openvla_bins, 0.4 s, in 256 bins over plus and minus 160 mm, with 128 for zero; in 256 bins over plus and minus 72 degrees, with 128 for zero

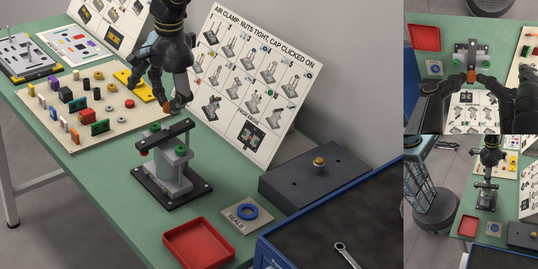R -72 -71 1339, -3 80 60, -60 -49 63, 17, tips 0 -20 175, 30 108 170, 0 21 177, -30 108 170. Base. Camera 981, 4 -80 -60

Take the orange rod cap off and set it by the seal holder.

184 122 123 128 128 128 5 128 126 129 128 124 130 128 131 130 128 124 130 128 128 128
